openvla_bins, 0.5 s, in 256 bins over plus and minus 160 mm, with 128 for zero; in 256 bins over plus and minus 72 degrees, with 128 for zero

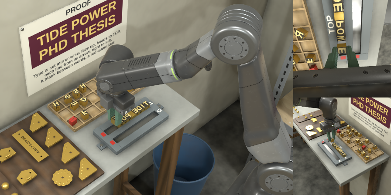R -95 62 1453, -8 70 71, 70 54 -46, 20. Camera 1149, 8 -70 -71

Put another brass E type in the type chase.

127 142 142 128 128 128 0
